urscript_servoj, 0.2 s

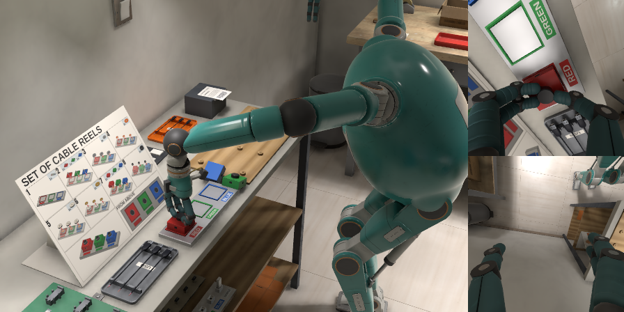R joints -61 99 115 97 110 -115 -75, 334 -509 275, 0 0 -100, 0 100 0, 126, tips 0 -75 146, 12 74 147, -12 74 147. L joints 126 92 -121 71 -64 71 132, 523 557 41, 1 0 -100, -72 70 0, 17, tips 0 18 129, 12 -16 130, -12 -16 130. Torso joints 375. Base. Camera 59 1808 1058, 21 -82 -53, -97 -25 0
servoj([-1.0610, 1.7210, 2.0098, 1.6943, 1.9216, -2.0080, -1.3162]) # right
rq_move(0) # right
set_thumb([0.000, -0.075, 0.146]) # right
set_index([0.012, 0.074, 0.147]) # right
set_middle([-0.012, 0.074, 0.147]) # right
servoj([2.2001, 1.6078, -2.1114, 1.2332, -1.1146, 1.2356, 2.2959]) # left
rq_move(221) # left
set_thumb([0.000, 0.018, 0.129]) # left
set_index([0.012, -0.016, 0.130]) # left
set_middle([-0.012, -0.016, 0.130]) # left
set_torso([0.375])
set_base([0.000, 0.000, 0.0000])

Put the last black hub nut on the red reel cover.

servoj([-1.0608, 1.7221, 2.0100, 1.6934, 1.9213, -2.0081, -1.3160]) # right
servoj([2.1530, 1.6123, -2.0494, 1.2325, -1.1316, 1.2459, 1.8386]) # left
rq_move(251) # left
set_thumb([0.000, 0.014, 0.128]) # left
set_index([0.012, -0.011, 0.127]) # left
set_middle([-0.012, -0.012, 0.129]) # left
set_base([0.000, 0.000, -0.0002])
